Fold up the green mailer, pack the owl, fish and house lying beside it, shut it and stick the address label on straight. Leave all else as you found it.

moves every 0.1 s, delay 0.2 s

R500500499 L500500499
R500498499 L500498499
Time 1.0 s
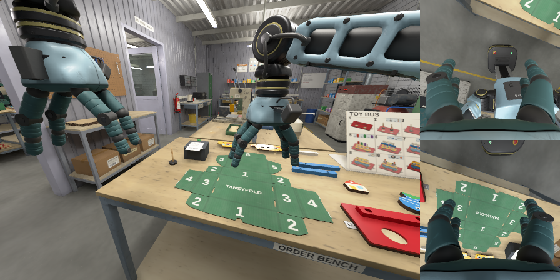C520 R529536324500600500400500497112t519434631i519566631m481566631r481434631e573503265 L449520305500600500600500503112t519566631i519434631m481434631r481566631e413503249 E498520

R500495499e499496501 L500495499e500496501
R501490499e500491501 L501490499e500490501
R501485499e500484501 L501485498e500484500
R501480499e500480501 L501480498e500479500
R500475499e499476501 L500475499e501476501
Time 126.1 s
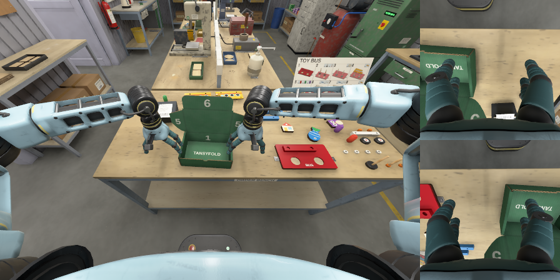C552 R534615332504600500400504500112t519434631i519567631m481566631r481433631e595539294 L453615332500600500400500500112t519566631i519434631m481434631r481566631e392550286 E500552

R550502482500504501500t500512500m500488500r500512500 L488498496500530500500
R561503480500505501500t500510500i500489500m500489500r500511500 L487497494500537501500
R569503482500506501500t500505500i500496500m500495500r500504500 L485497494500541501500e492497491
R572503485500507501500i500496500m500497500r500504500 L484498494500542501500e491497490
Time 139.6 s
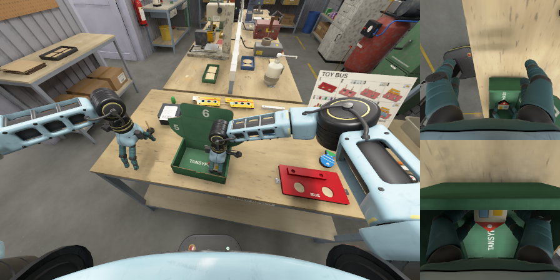C552 R507644329500600500478500402054t519466631i519536631m481536631r481463631e572555304 L432614327500600500522500597112t519566631i519434631m481434631r481566631e381550271 E500552

Rt500497500r500497500
R501500499t500497500i500501500m500501500r500499500
hold
Rr500501500
hold
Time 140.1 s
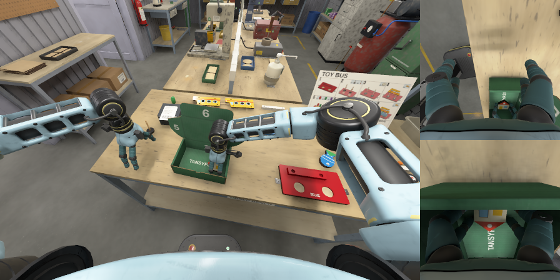C552 R508644329500600500478500402062t519461631i519539631m481539631r481460631e572555304 L432614327500600500522500597112t519566631i519434631m481434631r481566631e381550271 E500552

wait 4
R501492499
R501479499
R501462498
R501448495e510471497
R504440490500498500500e515466494
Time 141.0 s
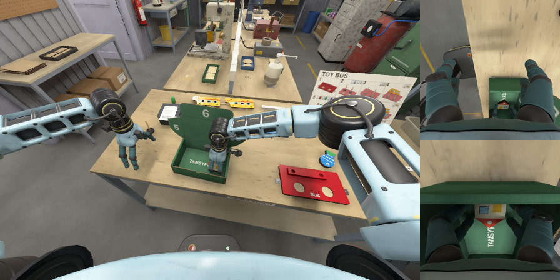C552 R508640329500600500478500402062t519461631i519539631m481539631r481461631e573554304 L432614327500600500522500597112t519566631i519434631m481434631r481566631e381550270 E500552

R513438483500496500500
R527442478499492500500
R543449473499488500500
R557457475499485500500
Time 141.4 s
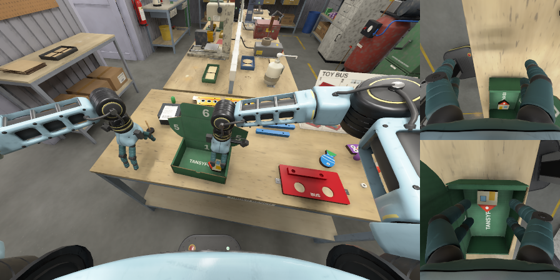C552 R510620325500600501481501402062t519461631i519539631m481539631r481461631e578543302 L432614327500600500522500597112t519566631i519434631m481434631r481566631e381550270 E500552

R566466479499484499500
R571476488499483499500
R575486498499483499500
R578493507499483499500e546511453
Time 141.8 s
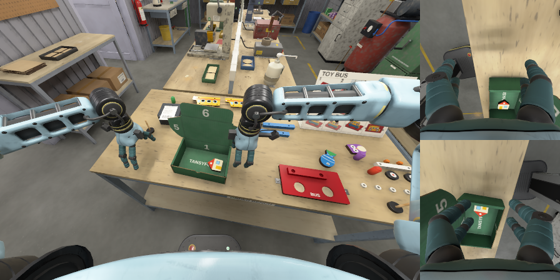C552 R532604318499600501501501400062t519461631i519539631m481539631r481461631e602536288 L432613327500600500522500597112t519566631i519434631m481434631r481566631e381550271 E500552

R580498511499483499500e539512453
R581500512499484499500
R582501509500484499500
R582501507500485499500
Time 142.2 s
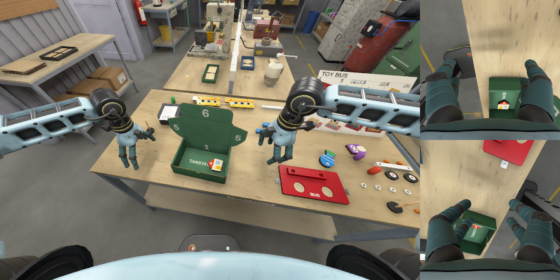C552 R555603320499600500519500402062t519461631i519539631m481539631r481461631e614539275 L432614327500600500522500597112t519566631i519434631m481434631r481566631e381550271 E500552

R582501505500485498500
R582503506500485498500
R580507509500486498500
R579512514500487499500
